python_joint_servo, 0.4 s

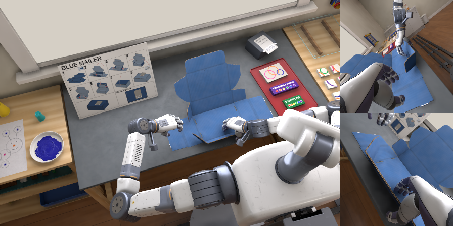R joints 46 40 -93 120 13 -62 66, 381 -52 19, -4 0 -100, 87 50 -4, 57, tips 15 11 124, 22 82 125, 4 83 125, -12 84 121, -27 86 109. L joints 7 50 -18 103 97 -67 -69, 431 226 88, 5 -26 -96, -16 95 -26, 41, tips 15 -19 124, 21 -75 125, 4 -75 126, -12 -76 122, -27 -78 109. Torso joints 753. Base. Camera -97 369 1349, 44 -11 -89, -24 -97 0
right.servo_j([0.800, 0.694, -1.632, 2.088, 0.226, -1.087, 1.145])
right.gripper.move(0.057)
right.move_thumb(0.015, 0.011, 0.124)
right.move_index(0.022, 0.082, 0.125)
right.move_middle(0.004, 0.083, 0.125)
right.move_ring(-0.012, 0.084, 0.121)
right.move_little(-0.027, 0.086, 0.109)
left.servo_j([0.126, 0.870, -0.319, 1.791, 1.689, -1.162, -1.198])
left.gripper.move(0.041)
left.move_thumb(0.015, -0.019, 0.124)
left.move_index(0.021, -0.075, 0.125)
left.move_middle(0.004, -0.075, 0.126)
left.move_ring(-0.012, -0.076, 0.122)
left.move_little(-0.027, -0.078, 0.109)
torso.move(0.753)
base.move(0.000, 0.000, 0.000)

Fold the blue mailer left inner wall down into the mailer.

right.servo_j([0.805, 0.686, -1.637, 2.058, 0.263, -1.074, 1.131])
right.gripper.move(0.066)
right.move_index(0.021, 0.082, 0.125)
right.move_middle(0.003, 0.101, 0.128)
left.servo_j([0.135, 0.865, -0.326, 1.783, 1.684, -1.165, -1.194])
left.gripper.move(0.045)
left.move_thumb(0.015, -0.011, 0.126)
left.move_index(0.020, -0.085, 0.127)
left.move_middle(0.004, -0.064, 0.118)
left.move_ring(-0.012, -0.068, 0.118)
left.move_little(-0.027, -0.075, 0.109)
